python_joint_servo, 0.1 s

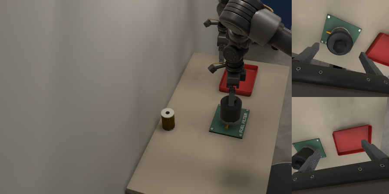R joints 122 27 -125 132 -58 9 -158, 404 -209 198, 0 0 -100, -23 -97 0, 110. L joints 124 -9 -128 120 -38 11 -154, 379 17 166, 0 0 -100, -11 -99 0, 110. Torso joints 808. Camera 493 1133 1187, 16 -72 -68, -99 -12 -10
right.servo_j([2.124, 0.473, -2.183, 2.311, -1.007, 0.150, -2.753])
right.gripper.move(0.110)
left.servo_j([2.159, -0.149, -2.228, 2.097, -0.672, 0.190, -2.696])
left.gripper.move(0.110)
torso.move(0.808)

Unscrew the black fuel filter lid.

right.servo_j([2.123, 0.473, -2.183, 2.313, -1.006, 0.148, -2.752])
left.servo_j([2.016, -0.150, -2.241, 2.065, -0.738, 0.085, -2.729])
